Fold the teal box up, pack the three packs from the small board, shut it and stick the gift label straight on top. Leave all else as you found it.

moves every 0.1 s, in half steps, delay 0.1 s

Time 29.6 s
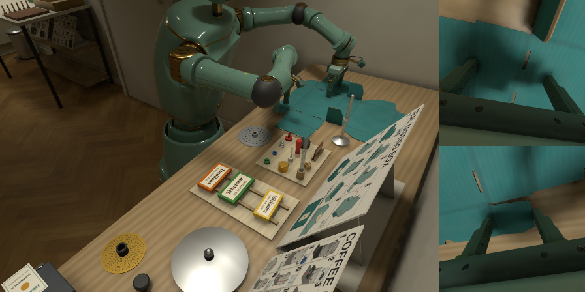C539 R557660507502600502437503422065e530603439 L621664543500600499437499422110e588597607

R522466524501498498500e514486521
R526468529
R530476532
R531484535503500497497
R531492535
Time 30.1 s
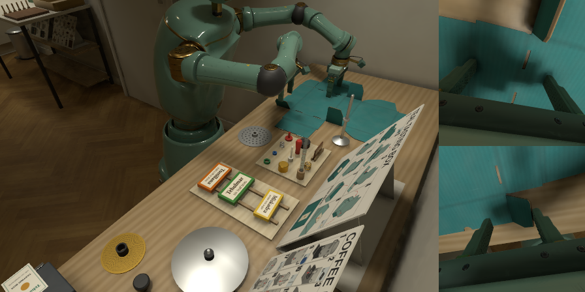C539 R561651513501600502437502422065e534598446 L621664543500600499437499422110e588597606

R532500537
R532508537506500494497
R532516537509498490500
R531524535512498489500
R528530532514500490500
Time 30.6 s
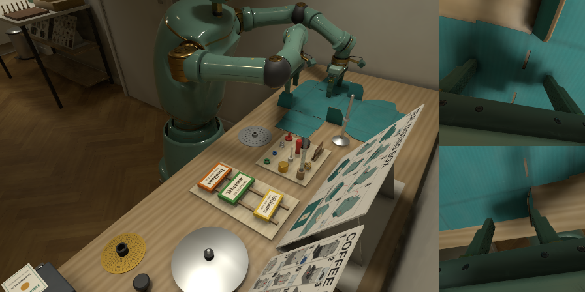C539 R569648523504600504438506422059e539596455 L621664543500600499437499422110e588597606

R523534526516500488500
R520532523517500486500
R512536516512500489500
R503544505509500492500e489548488
R500536500506500495500
